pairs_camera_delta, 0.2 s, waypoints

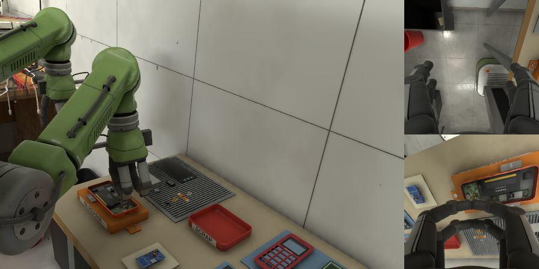R -145 126 709, 3 94 34, -48 -29 83, 0, tips 18 -6 131, 18 6 131, -18 5 130, -18 -5 130. L -359 -11 888, -10 91 40, 68 36 -65, 126, tips 18 74 147, 18 -74 147, -18 -74 147, -18 74 147. Base. Camera 1205, 10 -91 -40

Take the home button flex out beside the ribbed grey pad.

R: position x=+23 y=-4 z=+18 rotation rx=+1.1 ry=-1.6 rz=-1.1 thumb thumb_x=+0 thumb_y=+8 thumb_z=-5 index index_x=+0 index_y=-11 index_z=-7 middle middle_x=+0 middle_y=-11 middle_z=-6 ring ring_x=+0 ring_y=+10 ring_z=-6 | L: position x=+0 y=+0 z=+0 rotation rx=+0.1 ry=+0.0 rz=+0.0 | base forward=+0 left=+0 turn_left=+0.0
